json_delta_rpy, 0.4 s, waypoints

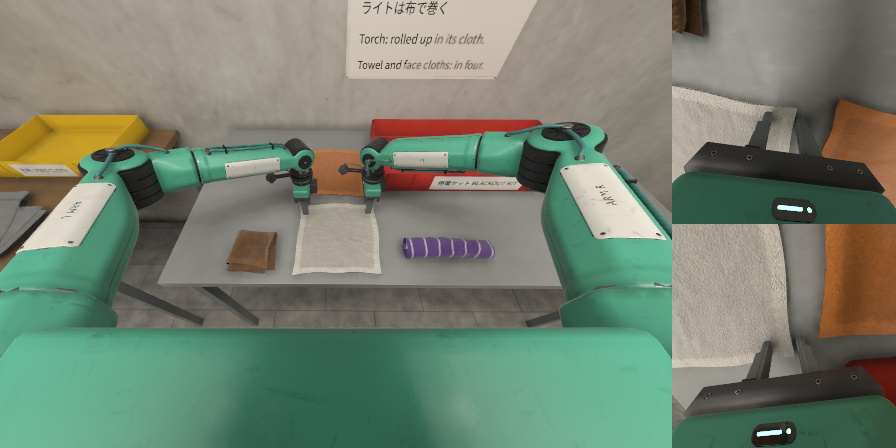R 631 -112 16, -9 0 -100, 100 0 -9, 36. L 627 104 16, -8 0 -100, 100 0 -8, 36. Base. Head 0 55. Camera 129 0 627, 57 0 -82, 0 -100 0

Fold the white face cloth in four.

{"right": {"position": {"x": -0.9, "y": 0.2, "z": -4.3}, "rotation": {"roll": 0.0, "pitch": -0.1, "yaw": 0.0}}, "left": {"position": {"x": -0.3, "y": -0.2, "z": -4.3}}, "base": {"forward": 0.0, "left": 0.2, "turn_left": 0.0}}
